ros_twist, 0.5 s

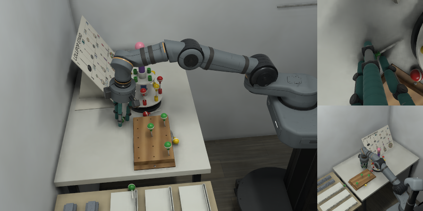R 761 8 18, 15 -7 -99, -9 -99 6, 36. Base. Camera 522 1007 906, 6 -77 -63, -100 -4 -4

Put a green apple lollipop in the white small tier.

twist: {linear: {x: 0.000, y: -0.001, z: -0.001}, angular: {x: 0.00, y: 0.00, z: 0.00}}
gripper: {position: 0.016}
cmd_vel: {linear: {x: 0.000, y: 0.000}, angular: {z: 0.000}}
